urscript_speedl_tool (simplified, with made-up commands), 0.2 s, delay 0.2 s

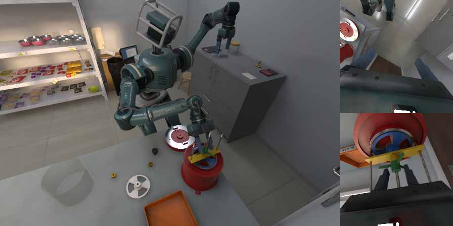R 167 569 411, 27 74 -61, 92 0 40, 41. L 325 335 972, 0 100 0, 70 0 72, 110. Base. Camera 775, 1 66 75, 100 -1 0

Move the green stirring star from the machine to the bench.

right: speedl(in_tool([0.000, 0.000, 0.000, 0.00, 0.00, 0.00]), a=5)
right: rq_move(254)
left: speedl(in_tool([0.000, 0.000, 0.000, 0.00, 0.00, 0.00]), a=5)
left: rq_move(0)
set_base([0.000, 0.000, 0.00])
